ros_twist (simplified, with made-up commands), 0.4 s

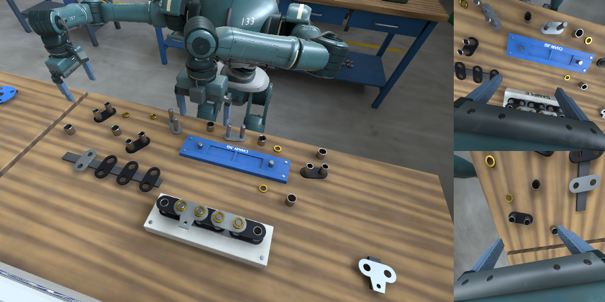R 407 -434 161, 0 0 -100, 100 6 0, 110. L 479 39 237, 0 0 -100, 0 100 0, 110. Base. Camera 909 215 673, -60 -15 -78, -29 96 4

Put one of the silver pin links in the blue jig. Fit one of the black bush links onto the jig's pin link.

right_twist: {linear: {x: -0.007, y: 0.003, z: -0.015}, angular: {x: 0.00, y: 0.00, z: -0.11}}
right_gripper: {position: 0.106}
left_twist: {linear: {x: -0.018, y: 0.005, z: -0.015}, angular: {x: 0.00, y: 0.00, z: 0.02}}
left_gripper: {position: 0.107}
cmd_vel: {linear: {x: 0.000, y: 0.000}, angular: {z: 0.000}}
